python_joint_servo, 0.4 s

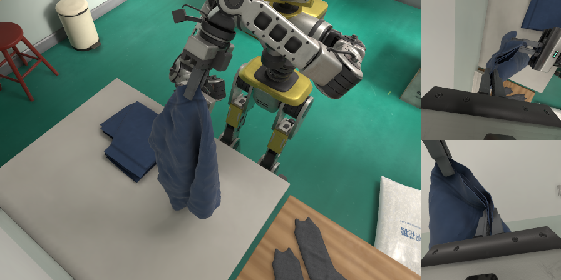R joints 38 11 -51 113 -57 -60 -120, 534 -37 445, 91 0 41, -3 -100 6, 6. L joints 116 11 -69 68 -99 103 -36, 534 34 552, 51 -8 -86, -86 0 -51, 5. Torso joints 463. Base. Camera 888 342 1052, -46 -33 -82, -61 80 2
right.servo_j([0.666, 0.190, -0.891, 1.975, -0.999, -1.045, -2.096])
right.gripper.move(0.006)
left.servo_j([2.027, 0.199, -1.212, 1.180, -1.735, 1.791, -0.625])
left.gripper.move(0.005)
torso.move(0.463)
base.move(0.000, 0.000, 0.000)

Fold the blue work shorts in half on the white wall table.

right.servo_j([0.710, 0.351, -0.903, 1.971, -1.033, -0.775, -1.954])
left.servo_j([1.988, 0.278, -1.170, 1.251, -1.713, 1.746, -0.635])
left.gripper.move(0.000)
